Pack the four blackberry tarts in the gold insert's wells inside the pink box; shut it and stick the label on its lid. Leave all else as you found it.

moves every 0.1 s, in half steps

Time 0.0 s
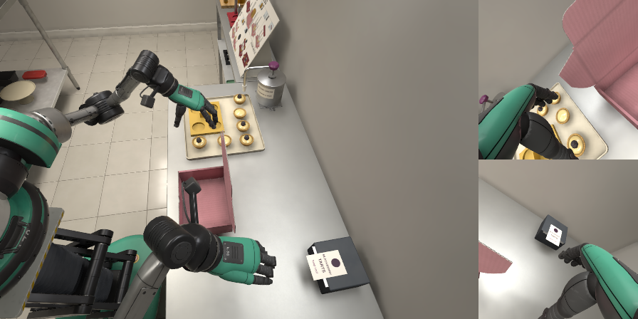C555 R501637282499600500600501501096t515488623i521606624m504606625r487607622l472604602e432619215 L467644387499600500400499498096t515512623i521394624m504394625r487393622l472396602e385652411

hold
hold
Li501500500r500511501l500502501
Li502500500m501500500r500542494l502524507
Li502500500m502500500r502563467l506554496
Lr503550448l507560468
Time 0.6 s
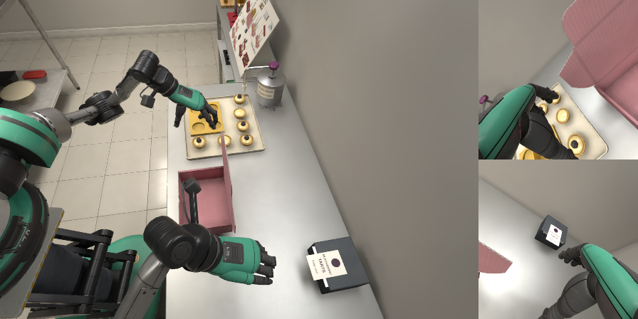C555 R501637282499600500600501501096t515488623i521606624m504606625r487607622l472604602e432619215 L467644387499600500400499498096t515512623i523395624m505394625r488439613l474425609e385652411

Ll505537455
Ll501510465
Ll500500486
Lr500499495l500499494
hold
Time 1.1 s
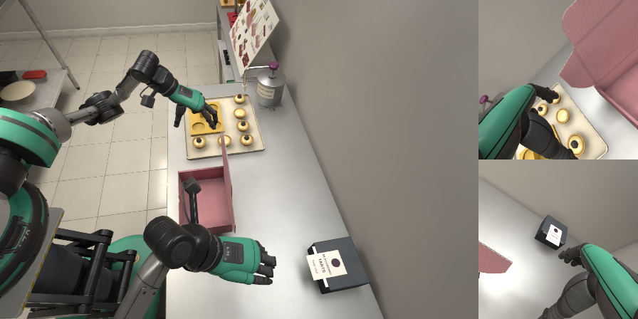C555 R501637282499600500600501501096t515488623i521606624m504606625r487607622l472604602e432619215 L467644387499600500400499498096t515512623i523394624m506394625r490460568l478461561e385652411

Ri501500500r500489501l500498501 Lr500500498
Ri502500500m501500500r500458494l502476507 Lr500500499
Ri502500500m502500500r502437467l506446496
Rm502500500r503450448l507440468
Rl505463455
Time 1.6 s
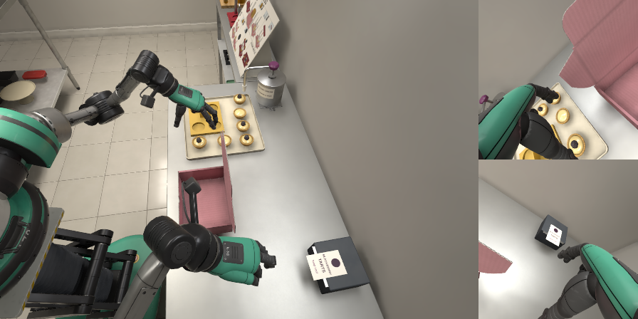C555 R501637282499600500600501501096t515488623i523605624m506606625r489542590l477549597e432619215 L467644387499600500400499498096t515512623i523394624m506394625r490460566l479461560e385652411

Rr501497480l501490465
Rl500500486
Ri500498501r500501495l500501494 Li500502501
R486496493500498500500t500506501i500491501m500494500 L490502513t500494501i500509501m500506500
R464492483500496500500t500511501i500486501m500488500 L474504532500498500500t500489501i500514501m500512500
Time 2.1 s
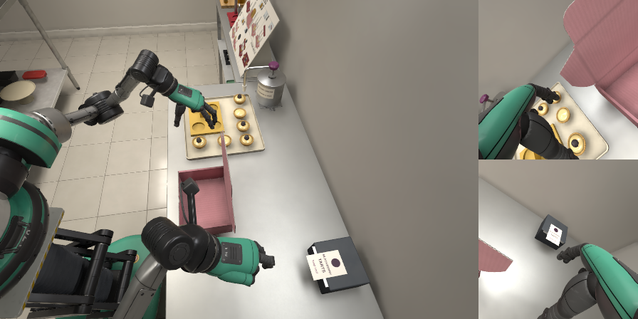C555 R500637282499600500600501502096t515489623i523602625m506605625r490540567l478539560e432619215 L466644387499600500400499498096t515511623i523398625m506395625r490460566l479461560e384652412

R437486469500494500500t500512501i501488500m500488500 L463506542t500488501i501512500m500512500
R417482459500492500500t500513500i501490500m500488500 L464504540501498498500t500487500i501509500m500512500
R408482455500490500500t500512500i500489500m500488500 L474502528t500495500i500504500m500505500e469506505
R407484454500490500500t500513500i500489500m500488500 Lt500495500i500503500m500505500
R408482455499490502500t500513500i500489500m500488500 L498500504t500495500m500502500
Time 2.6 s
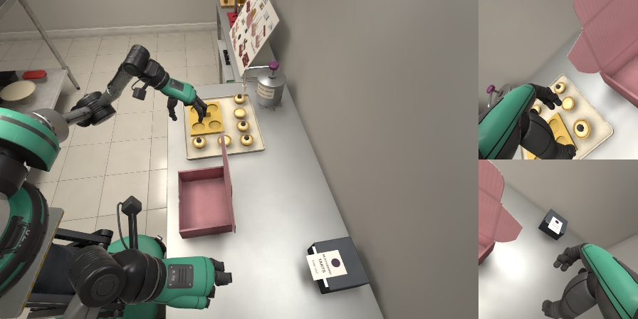C555 R478633272501600500600499510055t515512624i524580626m506582625r490540566l479539560e424620199 L459645395500600500400500497068t515495624i524413626m506411625r490460566l479461560e376654413

R409480453499490502500t500511500i500495500m500489500 Lt500486500i500505500m500506500r500500498l500500498
R408482455499490502500t500503500i500495500m500495500 L500500500t500497500i500502500m500502500r500499500l501500500
R410482456499490502500t500502500m500496500 Lt500503500i500499500r500500501
R423484462499490502500t500502500 Lr500500501l500500501
R445488472t501512498i499493499m500493498r500500498l500500498 Lm501499500
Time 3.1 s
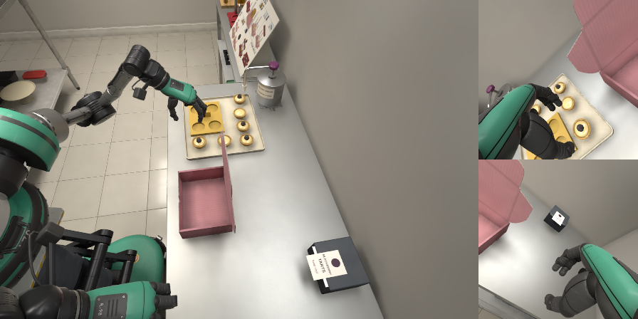C555 R458629262501600500598499518038t515520624i524573626m506573625r490540566l478539560e413620186 L459645395500600500400500497063t515492624i524414626m506414625r490460566l479461560e376654413

R467494485501496503500t500502500i500498500m500499500r499500500l501500500
Rt500498500i500501500m500502500r500500501
R496500498r500500501l500500501
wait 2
R500498500
hold
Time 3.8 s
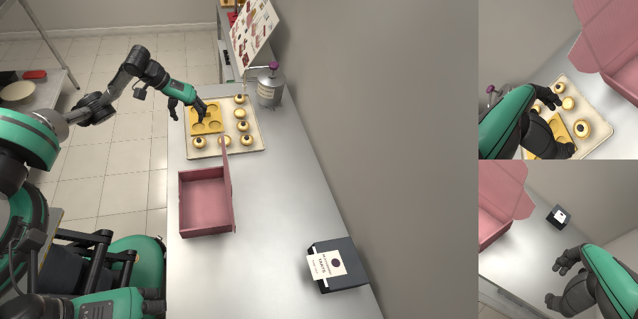C555 R455628261500600500598500519038t515520624i524573625m506574625r490540566l478539560e410619183 L459645395500600500400500497064t515493624i524413626m507413625r490460566l479461560e376654413

hold
R500498500
hold
R500498500
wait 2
B501501501
B505508505
B512521513
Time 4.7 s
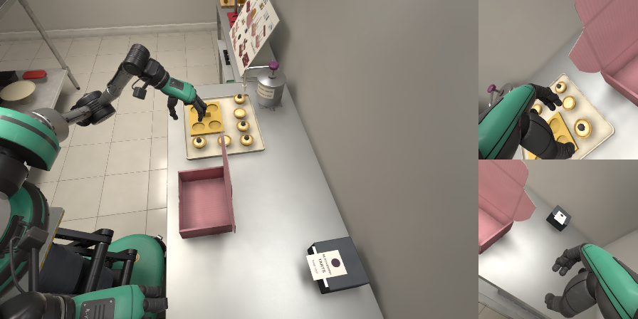C555 R456628262500600501598500519038t515520624i524573625m506574625r490540566l478539560e411619184 L459644397500600501400500496064t515493624i524413626m507413625r490460566l479461560e376654414

B520536521
B527547528
B530552532
B530552532
B527547529
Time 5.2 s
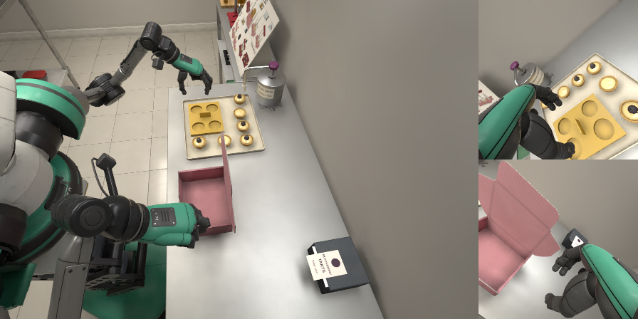C555 R472628299499600500596501529038t515520624i524573625m506574625r490540566l478539560e433619213 L462646433500600500401500486064t515493624i524413626m507413625r490460566l479461560e377654438

B521537522
B513524515
hold
hold
hold
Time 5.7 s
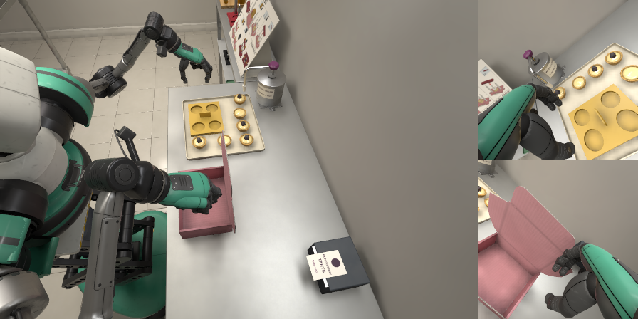C555 R476628312500600500595500533038t515520624i524573625m506574625r490540566l478539560e443619228 L461646446500600500401500483064t515493624i524413626m507413625r490460566l479461560e376654450

hold
hold
hold
hold
hold
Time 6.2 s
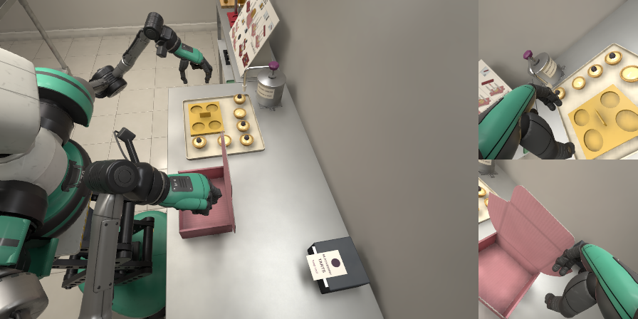C555 R476628311500600500595500532038t515520624i524573625m506574625r490540566l478539560e442619227 L461646445500600500401500483064t515493624i524413626m507413625r490460566l479461560e376654450

hold
hold
hold
R499500502
R496502505503500504500
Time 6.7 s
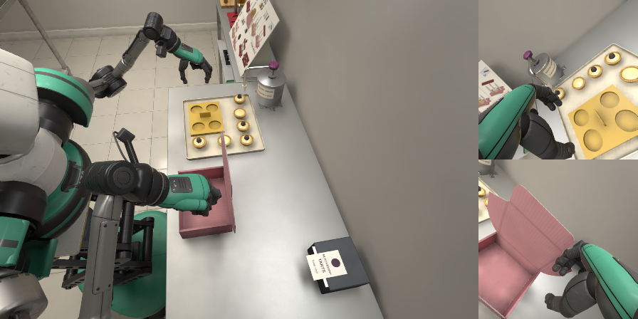C555 R476628311500600500595500532038t515520624i524573625m506574625r490540566l478539560e442619227 L461645445500600500401500483064t515493624i524413626m507413625r490460566l479461560e376654450

R489506508509500509500
R483510517516502514500e495504496
R476512524519502520500e493498492
R466514530523504526500e493498492
R457514535529506533500e490502489
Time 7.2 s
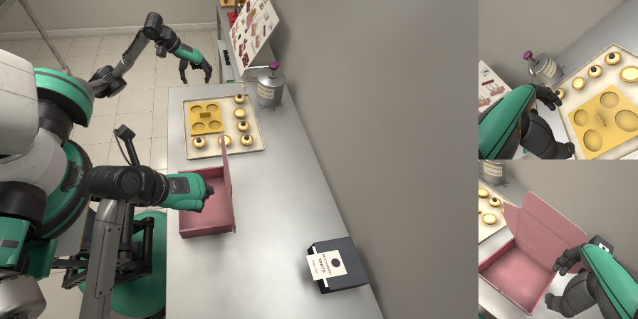C555 R470631316487598513595509531038t515520624i524573625m506574625r490540566l478539560e441620226 L461645445500600500401500483064t515493624i524413626m507413625r490460566l479461560e376654450

R451512539535508543500e488508488
R445506543540512552500e485508484
R439498546543516560500e485508484
R434488547544520567500e483510483
R434474547546524577500e480508482
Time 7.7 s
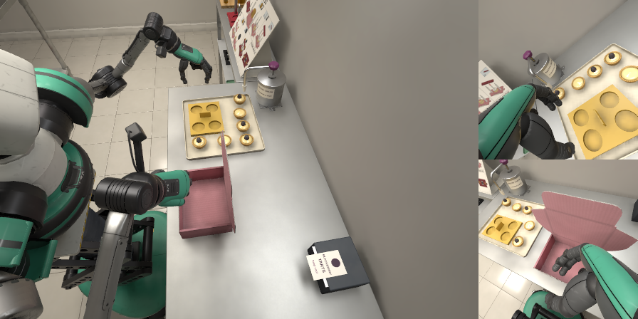C555 R455630328451573547587540528038t515520624i524573625m506574625r490540566l478539560e438622223 L461645445500600500401500483064t515493624i524413626m507413625r490460566l479461560e376654450

R439458545545530587500e480508482
R448444540545534598500e478508481
R463430536544540609500e477508483
R486418531543544621500e473502478
R512410526539548635500e474502479
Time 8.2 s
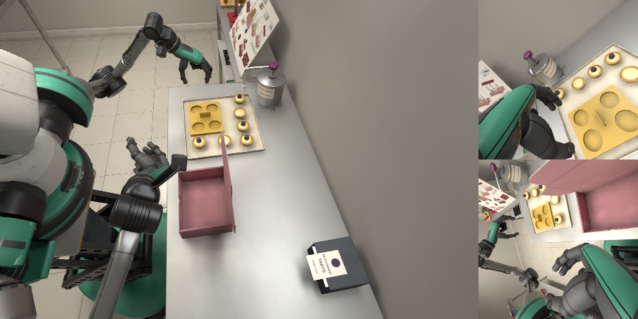C555 R444610340445488583531589534038t515520624i524573625m506574625r490540566l478539560e432623218 L461645445500600500401500483064t515493624i524413626m507413625r490460566l479461560e376654450

R541412517534552649500e475502482
R569420504533550657500e475502482
R595426485538548650500e472500480
R614430465545546636500e470500479
R624436443548548620500
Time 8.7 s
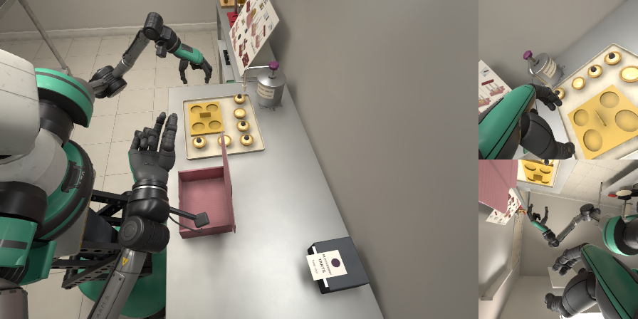C555 R468589337534442574449555567038t515520624i524573625m506574625r490540566l478539560e426623214 L461645445500600500401500483064t515493624i524413626m507413625r490460566l479461560e377654450

R627456427547548612500
R626484415543548611500
R619514410541548610500
R606538406540546609500
R586562406539544606500e465494486
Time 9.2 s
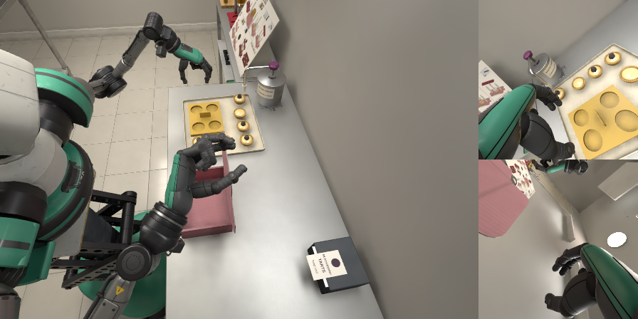C555 R499593314594488531467480592038t515520624i524573625m506574625r490540566l478539560e417621209 L461645445500600500401500483064t515493624i524413626m507413625r490460566l479461560e377654450

R564578411535542605500e467496485
R539592417530540602500e470494488
R516596424527538599500
R496598434525534593500
R475594444521532587500
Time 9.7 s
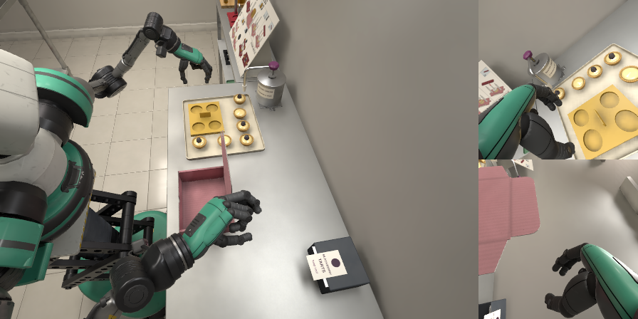C555 R504619294578562508528453584038t515520624i524573625m506574625r490540566l478539560e410619206 L461645445500600500401500483064t515493624i524413626m507413625r490460566l479461560e376654450

R460586453517528581500
R450576461515524576500
R444564469514522570500
R441554475510520564500
R441544479507516556500
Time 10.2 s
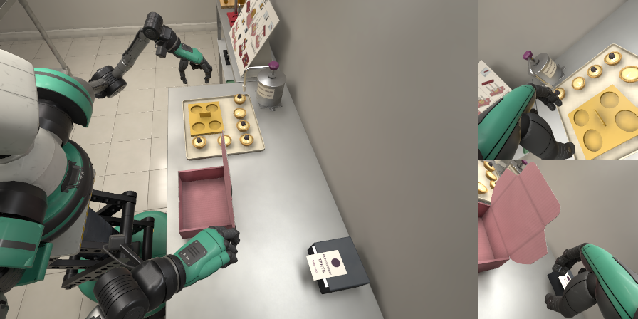C555 R489638285531595506567474569038t515520624i524573625m506574625r490540566l478539560e404617205 L461645445500600500401500483064t515493624i524413626m507413625r490460566l479461560e376654450

R445534485506512549500
R450524488505510542500
R458516491502508534500
R468512494502506525500
R478508496500504518500
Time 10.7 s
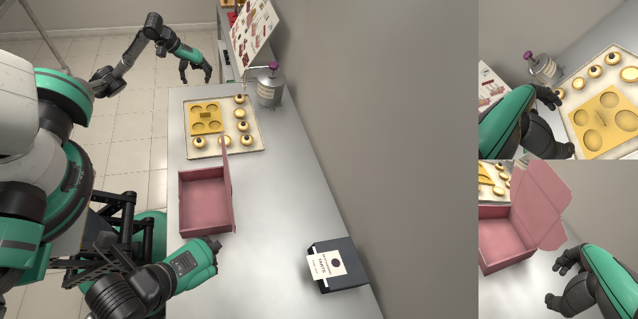C555 R477643283502600508577493563038t515520624i524573625m506574625r490540566l478539560e401616204 L461645445500600500401500483064t515493624i524413626m507413625r490460566l479461560e376654450

R488504497
R496500500500500504500
R500500500
R500500500
hold
hold
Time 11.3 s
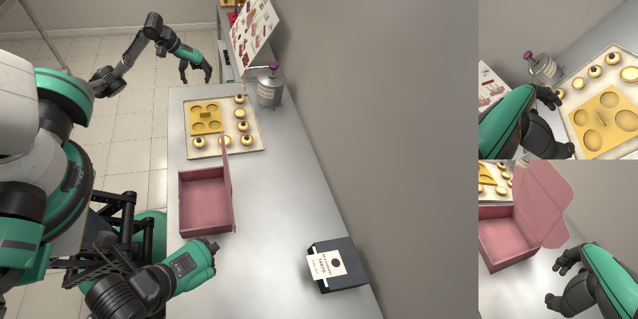C555 R476643283498600508578496563038t515520624i524573625m506574625r490540566l478539560e401616204 L461645445500600500401500483064t515493624i524413626m507413625r490460566l479461560e376654450

hold
L510504502505510498500
L522510504510520498500
L532516506517528497500
L536518508518532495500
L538518509520536494500
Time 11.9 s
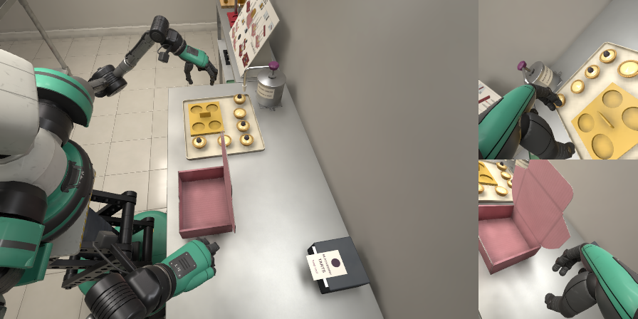C555 R476643283498600508578496563038t515520624i524573625m506574625r490540566l478539560e401616204 L467648446503600509400503500064t515493624i524413626m507413625r490460566l479461560e377653450

L538518509520538494500
L538520509520536494500
L538520509520536494500
L540518510520536494500
L540518510519536493500
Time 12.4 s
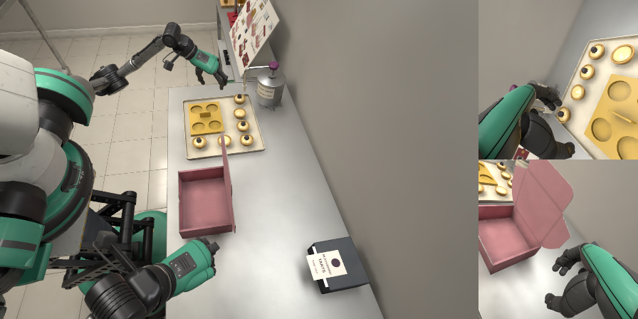C555 R476643283499600508578496563038t515520624i524573625m506574625r490540566l478539560e401616204 L477653449512596524405504532064t515493624i524413626m507413625r490460566l479461560e379652451

L538520509518536495500
L538520509520536496500
L538518509520536494500
L538518509520536494500
L537520511519536493500
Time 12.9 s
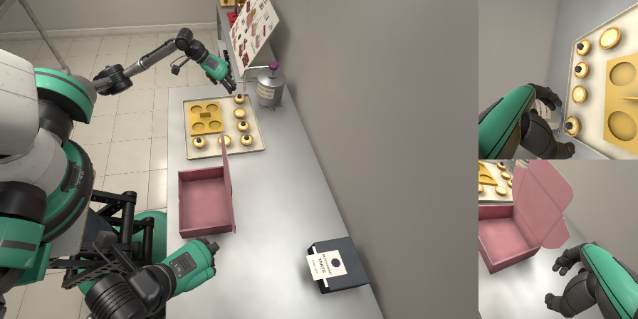C555 R476643283499600508578496563038t515520624i524573625m506574625r490540566l478539560e401616204 L487658451525591534420500560064t515493624i524413626m507413625r490460566l479461560e384652450

L537522511518534495500
L534534516515526496500
L535546521511518496500
L529552522505510498500
L523546522
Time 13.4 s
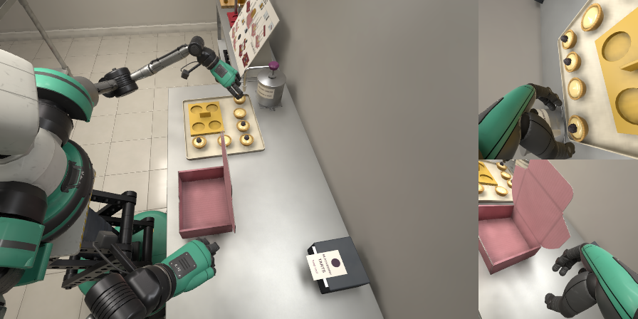C555 R476643283499600508578496563038t515520624i524573625m506574625r490540566l478539560e401616204 L496667455535586537434495575064t515493624i524413626m507413625r490460566l479461560e389654448

L511528514
hold
L500500500
hold
hold
L508514506503500499500
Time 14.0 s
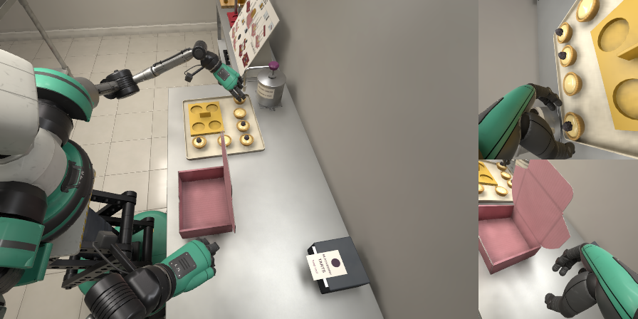C555 R476643283499600508578496563038t515520624i524573625m506574625r490540566l478539560e401616204 L498671457536586537434495575064t515493624i524413626m507413625r490460566l479461560e390655447

L517528510504500497500
L520536514
L520532514502500496500
L516528514
L510524511
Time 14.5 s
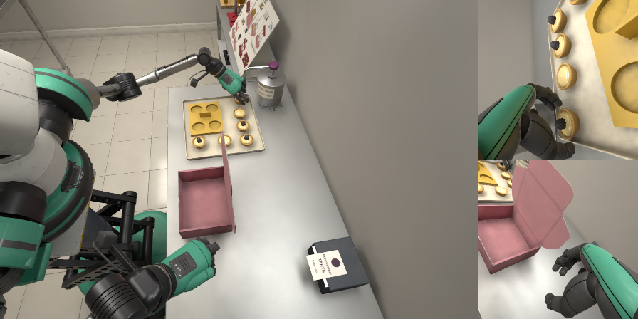C555 R476643283498600508578496563038t515520624i524573625m506574625r490540566l478539560e401616204 L502678460537585538434495575064t515493624i524413626m507413625r490460566l479461560e393657445

L504514506
hold
hold
Lt500497500i500502500m500503500
L501504503t500492500i500508500m500508500
Lt500499500i499500500m500501500
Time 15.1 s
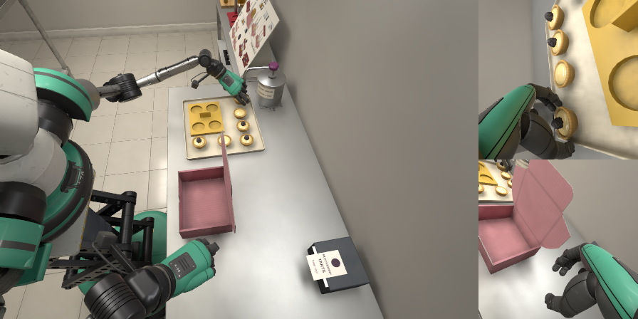C555 R476643283499600509578496563038t515520624i524573625m506574625r490540566l478539560e401616204 L503679461538584539434495575058t515490624i524416626m507417625r490460566l479461559e393657445

Lt500495500i500502500m500502500r500500498l500500499
Lt500495500i500502500m500502500r500500497l500500498
Lr500500497l500500497
Lr500500497l501499498
Lt500497500i500503500m500503500r500499498l501499498
